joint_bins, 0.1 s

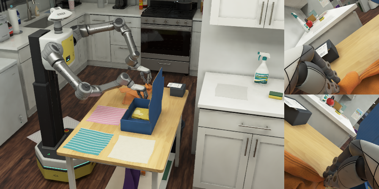R joints 47 30 -61 87 6 -64 73, 763 -97 54, 26 0 -97, 96 1 26, 0, tips 17 41 136, 26 54 136, 7 55 136, -11 51 131. L joints 98 40 -118 87 -140 39 -75, 743 138 94, 20 -1 -98, -98 5 -20, 0, tips 17 -40 136, 26 -55 136, 6 -55 137, -11 -51 132. Torso joints 741. Base. Camera 1223 -2333 1245, -19 87 -45, 98 21 0

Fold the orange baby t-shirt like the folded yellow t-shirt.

125 128 128 130 122 129 131 0 128 128 128 128 128 128 128 128 128 128 128 128 125 130 131 135 118 135 135 1 128 128 128 128 128 128 128 128 128 128 128 128 128 128 128 128
